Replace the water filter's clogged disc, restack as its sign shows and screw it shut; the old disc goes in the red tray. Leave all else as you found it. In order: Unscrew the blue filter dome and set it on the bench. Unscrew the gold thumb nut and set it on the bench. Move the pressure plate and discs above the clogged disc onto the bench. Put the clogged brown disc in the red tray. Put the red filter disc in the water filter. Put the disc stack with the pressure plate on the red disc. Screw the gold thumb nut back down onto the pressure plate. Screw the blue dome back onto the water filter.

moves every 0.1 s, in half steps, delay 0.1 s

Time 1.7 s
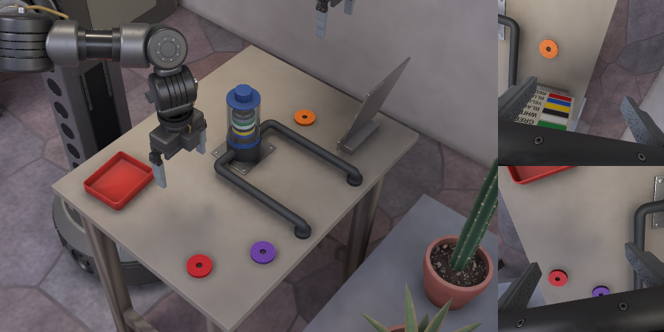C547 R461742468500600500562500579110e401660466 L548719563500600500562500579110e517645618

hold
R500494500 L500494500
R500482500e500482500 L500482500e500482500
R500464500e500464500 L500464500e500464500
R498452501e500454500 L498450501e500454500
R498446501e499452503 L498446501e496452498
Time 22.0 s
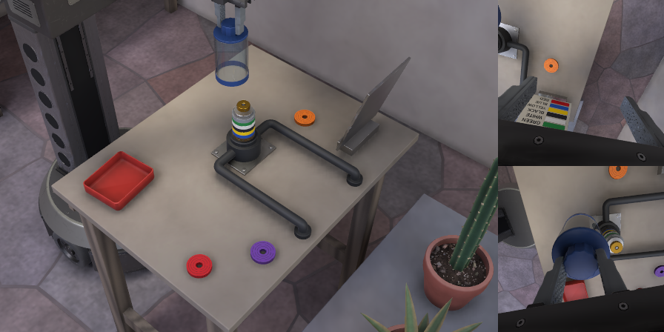C547 R485708541500600500570500428039e424630525 L533701574500600500562500579110e502626630

R486554543501610502500e518534483
R488558540500612500500e518534488
R489564537500614500500e518534490
R490572531500614500500e522546490
R492578524500610500500e526562485
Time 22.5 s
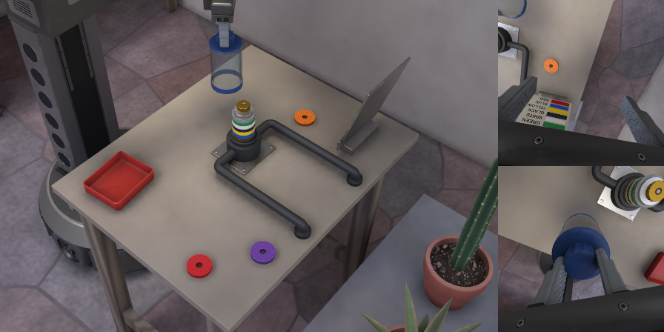C547 R482725551500600500474500403039e429640522 L533701574500600500562500579110e502626630

R494584519500606500500e525560488
R495576513502584499500e520546494
R497562507500558500500
R497544502500530500500
R498530501
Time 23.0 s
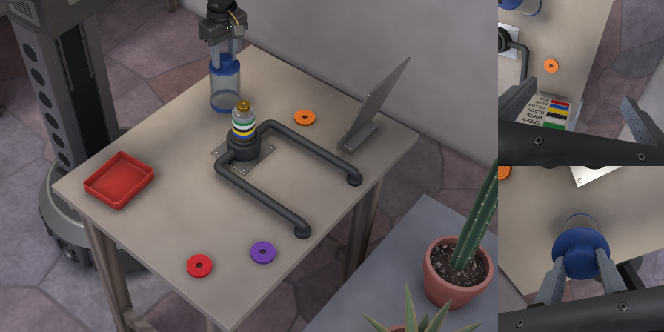C547 R481744554500600500420500440039e435654520 L533701574500600500562500579110e502626630

R500516500500502500500
hold
hold
R500500500500500500515
hold
hold
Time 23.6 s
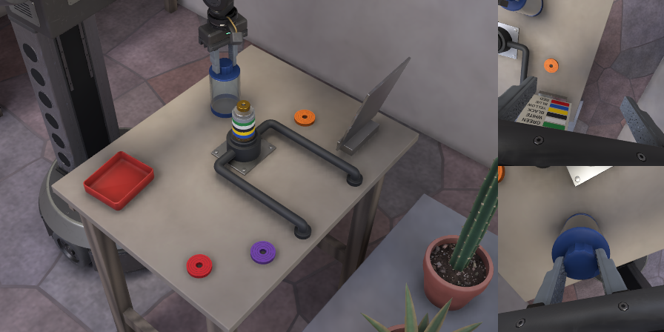C547 R481746555500600500420500441041e435655519 L533700574500600500562500579110e502626630

hold
R498498501
R498484501
R499466498500502500500
R501444494500518500500
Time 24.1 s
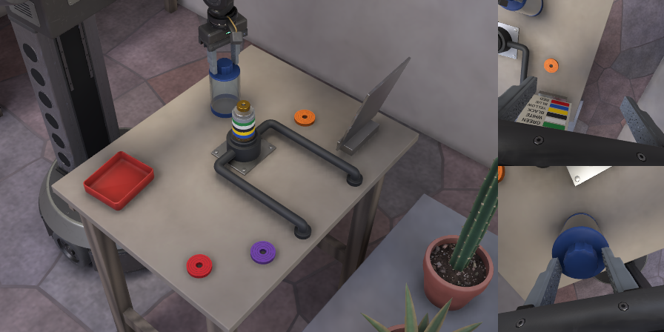C547 R481744555500600500420500441054e434653520 L533701574500600500562500579110e502626630

R502434489500538500500e482456502
R506438474500568500500e481456501
R512454458500596500500e481464496
R517470450500612500500e484476494
R517480447500616500500e490490490
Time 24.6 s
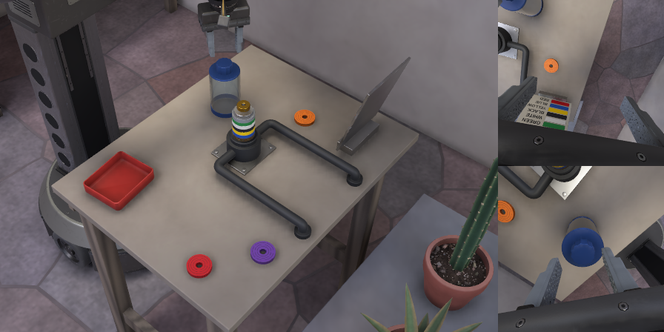C547 R483729548500600500400500495054e430643519 L533700574500600500562500579110e502626630

R516488448500614500500e492496488
R514494449500614500500e495502489
R513496452500614500500e496504491
R515500451500614500500e499506491
R514502449500614500500e502508492
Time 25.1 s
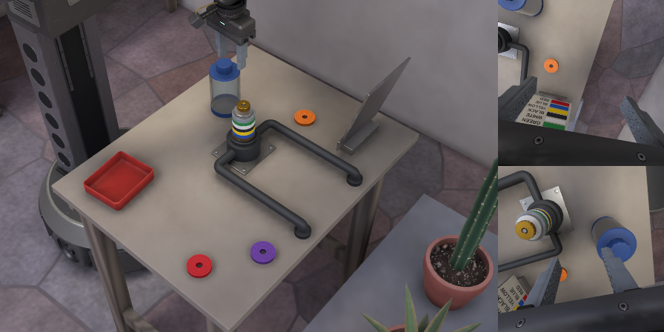C547 R487727534500600500447500585054e429644516 L533700574500600500562500579110e502626630

R514506449500614500500e502510492
R514510449500614500500e505520489
R517516450500614500500e508534487
R516526448500614500500e514546485
R515536451500608500500e514552485
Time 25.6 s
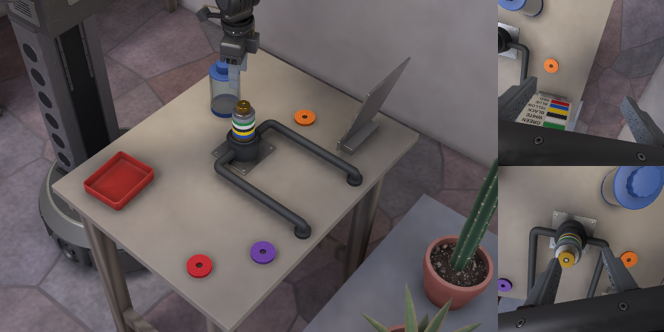C547 R492730521500600500547500588054e431651513 L533700574500600500562500579110e502626630

R509546467499582498500
R503550483497550499500
R501542494500526500500e509548489
R500532500500512500500e505540489
R500518500e503526493
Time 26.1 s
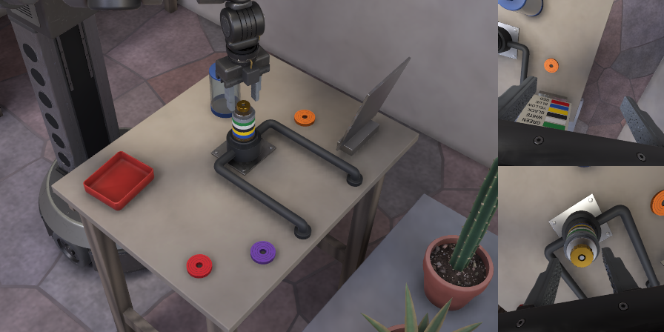C547 R493741515500600500586500550054e433663510 L533700574500600500562500579110e502626630

Re502508499
R500500500500500500500
hold
R500498500500500500460
R500498500500500500460
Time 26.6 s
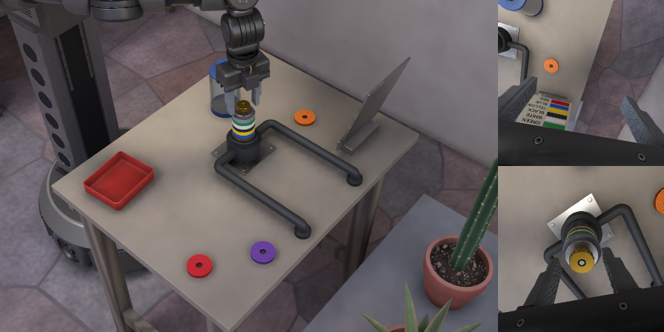C547 R493743515500600500587500550054e433665510 L533700574500600500562500579110e502626630

R500500500500500500460
R498500501500500500460
R498500501500500500469
hold
R497500499500496500500
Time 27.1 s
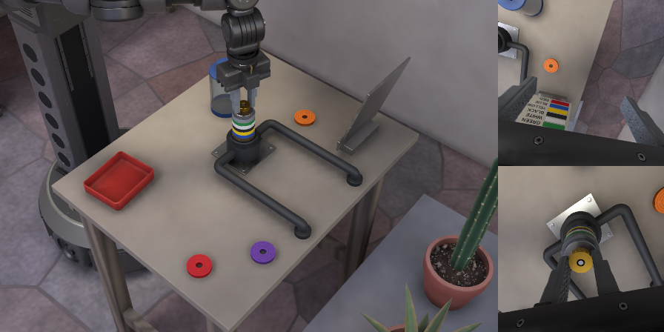C547 R494743515500600500587500550028e433664510 L533701574500600500562500579110e502626630

R498500501500472500500e498484504
R498500501500440500500
R498498501500410500500
R498498501498390501500e497474509
R498498501498384501500
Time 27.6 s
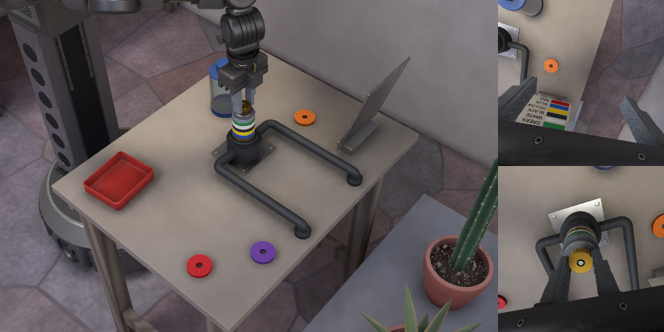C547 R494743515500600500554500584028e433660511 L533701574500600500562500579110e502626630

R498498501498382501500
R498498501498382501500
R498498501498384501500
R498498501498386501500
R498498501498386501500e497488507
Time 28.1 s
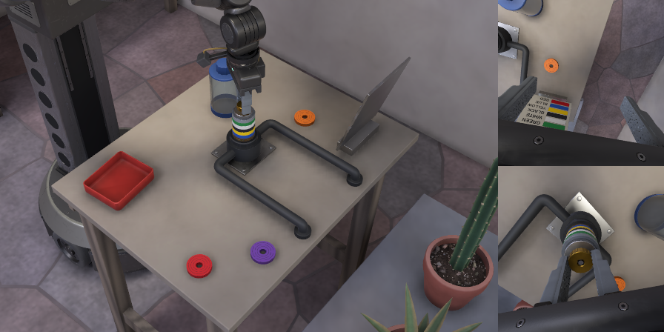C547 R494743515500600500451500587028e432654514 L533701574500600500562500579110e502626629

R498498501499382498500e500496500
R498498501499384498500e499498498
R497498499499386498500e500496500
R497498499499384498500e499496498
R497498499499382498500e498496497
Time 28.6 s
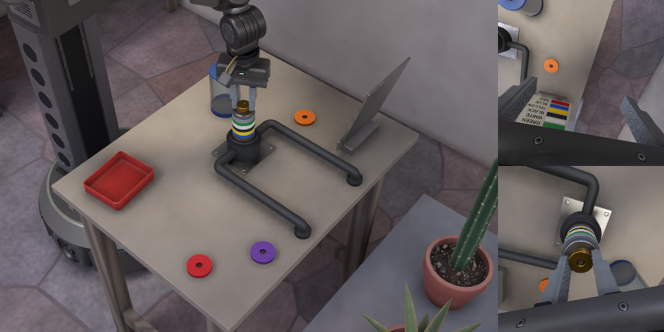C547 R493742515500600500400500499028e432653514 L533701574500600500562500579110e502626629

R497498499499384498500e501500497
R497498499500384500500e499500498
R497498499500386500500e499498498
R497498499500384500500e499498498
R497498499500382500500e499500498
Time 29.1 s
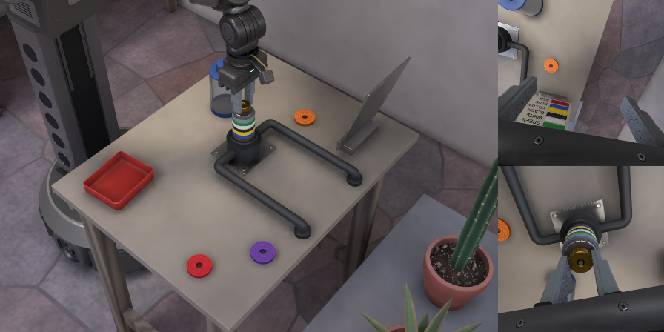C547 R493742515500600500452500412028e432653514 L533701574500600500562500579110e502626630

R497498499500382500500e499500498
R497498499500384500500e499500498
R497498499500386500500e499500498
R497498499500384500500e500498500
R497498499500384500500e500498500
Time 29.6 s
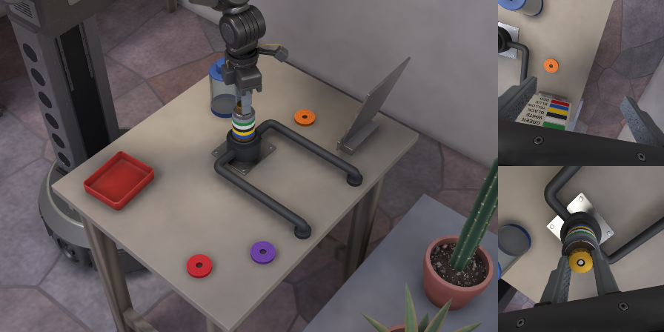C547 R493742515500600500554500416028e432653514 L533701574500600500562500579110e502626630

R497498499500382500500e500500500
R497498499500384500500e500500500
R499498498500384500500
R500498500500384500500
R500498500500386500500
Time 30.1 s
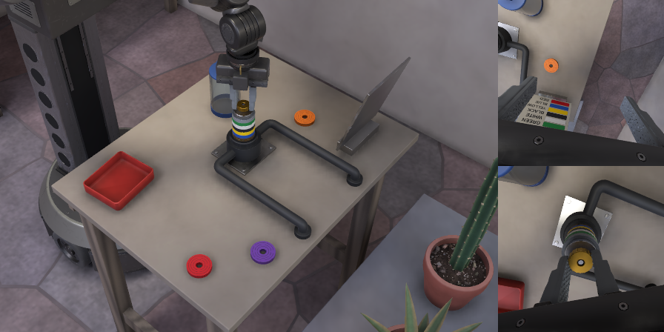C547 R493742515500600500600500507028e431651515 L533701574500600500562500579110e502626630

R500498500500398500500
R500498500500418500500
R497498499500450500500
hold
hold
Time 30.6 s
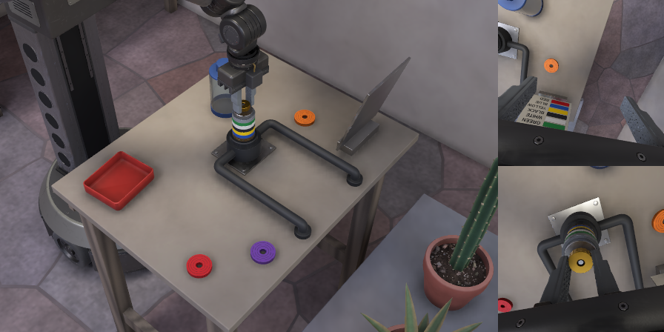C547 R494742515500600500571500571028e431646520 L533701574500600500562500579110e502626629

hold
R497498499500500500512
hold
hold
R500500500
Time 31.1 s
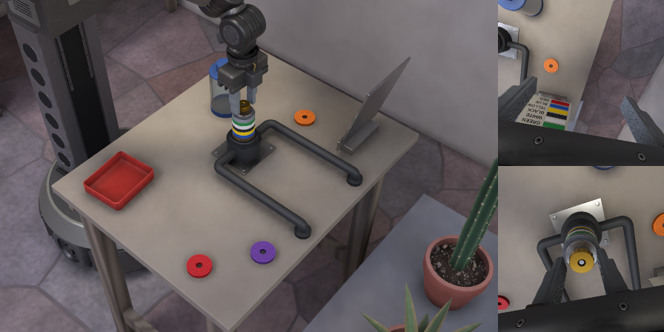C547 R493742515500600500570500571040e431645520 L533700574500600500562500579110e502626629

R501500502500504500500
R501500502500530500500
R500500500500562500500
R499500498500588500500
R500500500500606500500e501528477
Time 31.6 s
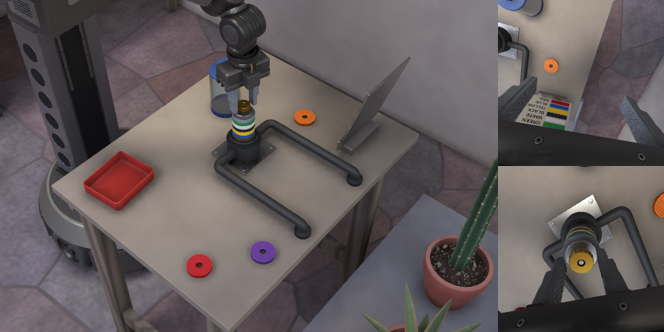C547 R493742515500600500593500538040e431647518 L533700574500600500562500579110e502626629

R500500500500614500500e504540471
R500500500500614500500
R499500498500616500500
R498500501500616500500
R498500501500616500500
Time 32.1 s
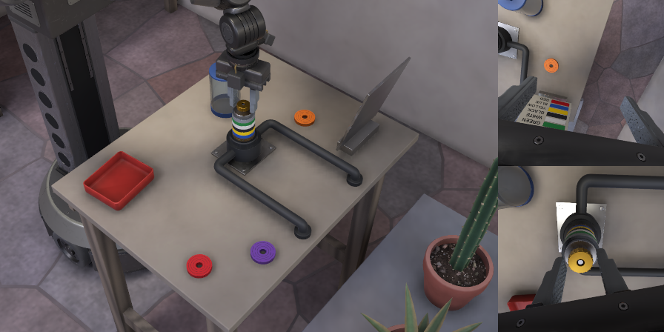C547 R493742515500600500578500438040e432656512 L533701574500600500562500579110e502626630

R500500500500616500500
R500500500500614500500e502508499
R500500500500614500500e501500502
R499500503500616500500e501500502
R498500501500616500500e501500502
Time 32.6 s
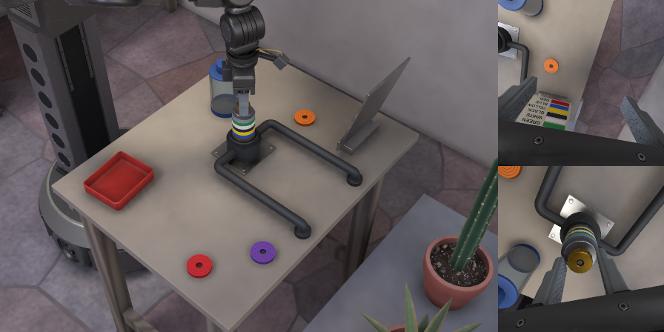C547 R493742515500600500483500401040e432659511 L533700574500600500562500579110e502626630

R500500500500616500500e499496503
R500500500500616500500e498496501
R500500500500618500500e500500500
R500498500500616500500e498504497
R500498500500616500500e500502500
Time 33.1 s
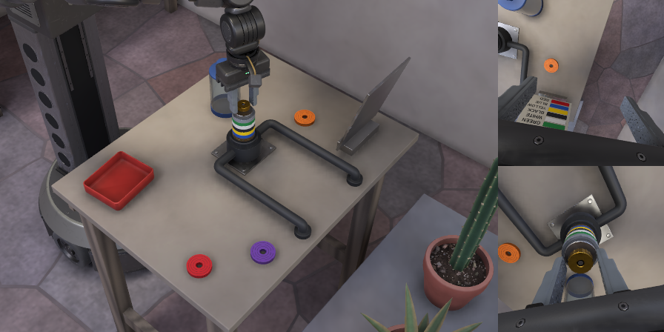C547 R493742515500600500405500468040e432659511 L533700574500600500562500579110e502626630

R500500500500614500500e497498499
R500500500500614500500e498496501
R498500501500616500500e500502500
R498500501500618500500e500502500
R500500500500618500500e500502500
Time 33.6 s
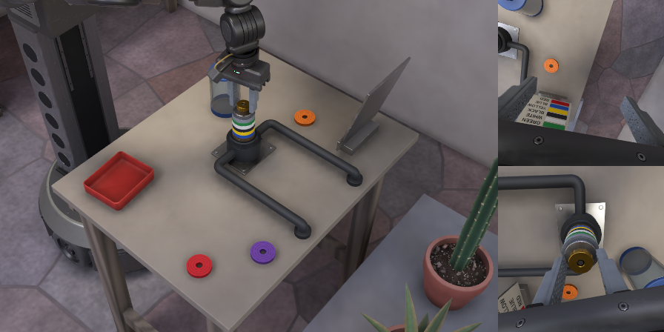C547 R493742515500600500426500567040e432659511 L533701574500600500562500579110e502626629

R500498500500616500500e501500502
R500500500502614499500e498498497
R498500501502616499500e499496498
R500500500500618500500e500502500
R500500500500616500500
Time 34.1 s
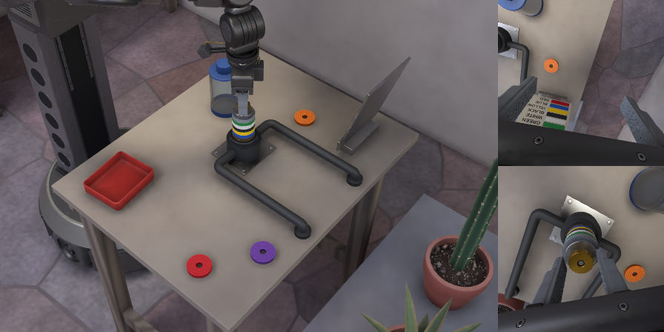C547 R493742515500600500523500597040e432659511 L533700574500600500562500579110e502626630

R500500500500614500500e499510496
R499500498500600500500
R500498500500582500500e504524495
R498500501500548500500
R498502501500518500500
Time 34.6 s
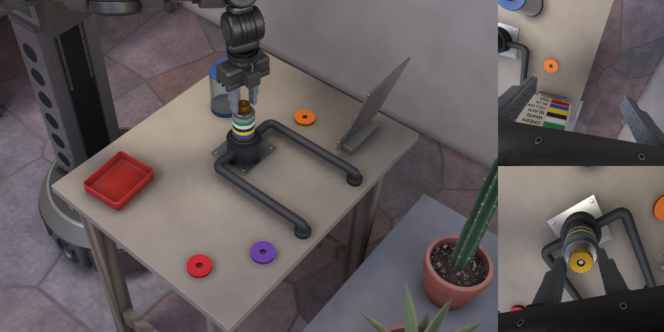C547 R493742515500600500586500551040e433663510 L533700574500600500562500579110e502626630

hold
hold
R500498500500498500460
hold
R500500500500500500500
hold
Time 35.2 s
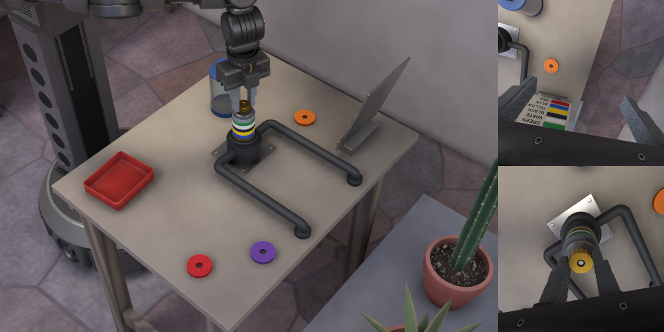C547 R493742515500600500587500550029e433663510 L533701574500600500562500579110e502626630

R498500501500496500500
R500500500500472500500
R500500500500440500500e495480503
R500500500500410500500
R500500500500392500500
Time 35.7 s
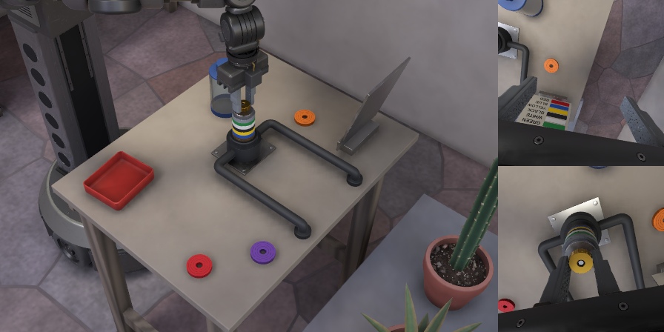C547 R493742515500600500561500580029e433660511 L533700574500600500562500579110e502626630

R500500500500386500500
R500500500500384500500
R500500500500384500500
R500500500500386500500
R498500501500384500500
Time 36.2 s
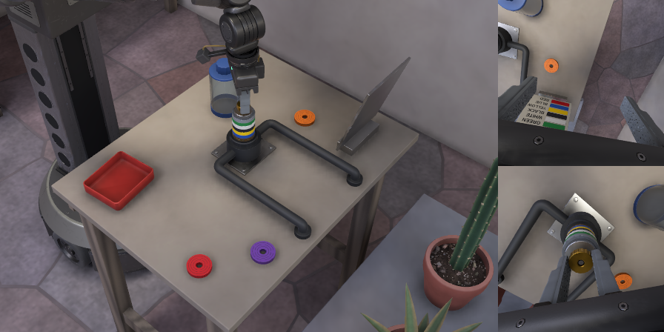C547 R493742515500600500461500592029e432655513 L533700574500600500562500579110e502626629

R498500501498384501500e497486507
R498500501498384501500e499496503
R498500501500384500500e500500500
R498500501500384500500e500502500
R498500501500386500500e500502500
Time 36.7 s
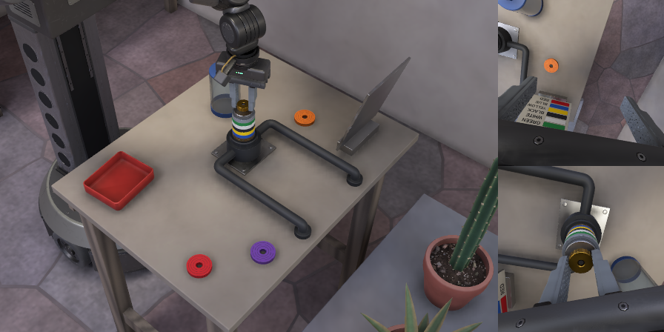C547 R493742515500600500400500510029e432653514 L533701574500600500562500579110e502626630

R498500501500384500500e499500498
R498500501500384500500e500498500
R498500501500384500500e500498500
R498500501500384500500e499500498
R498500501500384500500e499502498
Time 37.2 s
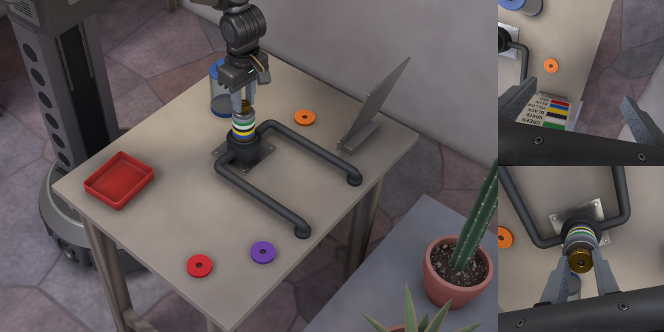C547 R493742515500600500444500417029e432653514 L533701574500600500562500579110e502626630

R498500501500386500500e499502498
R498500501500384500500e499502498
R498500501500384500500e499500498
R498500501500384500500e500500500
R497500499500384500500e499498498
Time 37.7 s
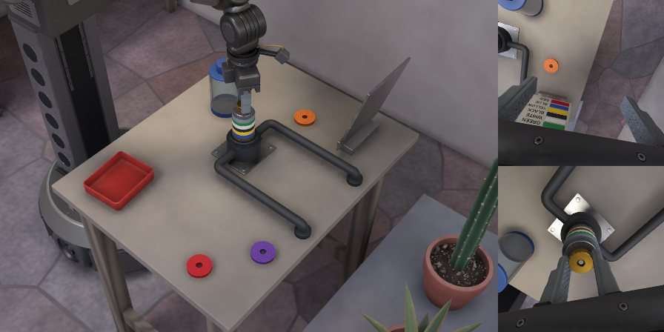C547 R493742515500600500546500411029e432653514 L533700574500600500562500579110e502626630

R497500499500384500500e499498498
R497500499500384500500e499500498
R497500499500384500500e499500498
R497500499500384500500
R498500501500384500500
